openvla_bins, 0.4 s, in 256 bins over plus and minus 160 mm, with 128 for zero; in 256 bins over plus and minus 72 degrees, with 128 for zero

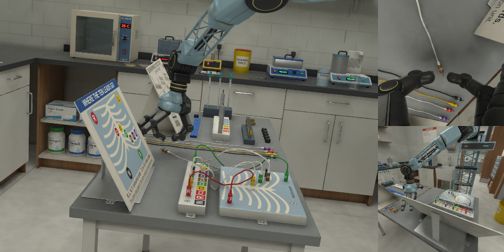R -74 49 1667, -20 96 18, -89 -10 -44, 23, tips 0 -24 157, 30 124 157, 0 22 160, -30 125 157. Camera 1298, 9 -97 -24

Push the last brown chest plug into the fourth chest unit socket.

124 153 133 128 128 128 39 128 128 128 128 128 128 128 128 128 128 128 128
